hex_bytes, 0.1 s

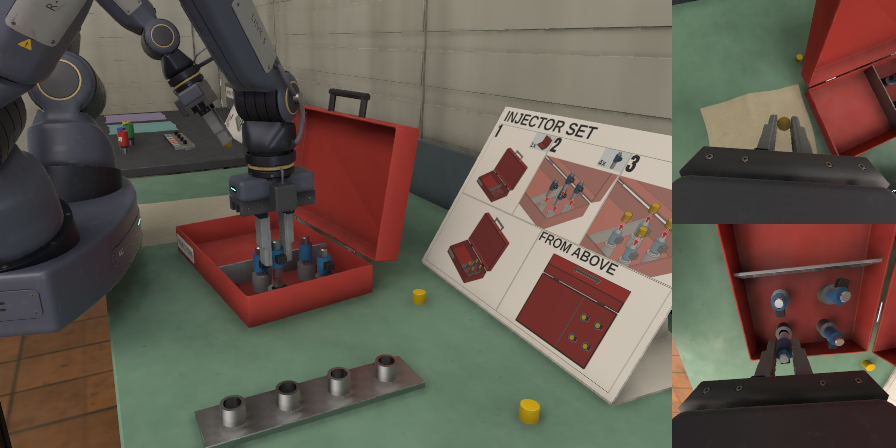R -90 298 730, 0 100 0, 86 -1 52, 21. L -232 197 1126, 50 87 3, 7 0 -100, 18. Base. Camera 382, 0 33 94, 100 1 0

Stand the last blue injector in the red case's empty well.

80280081D800800800E29800800800800800800E90800800800
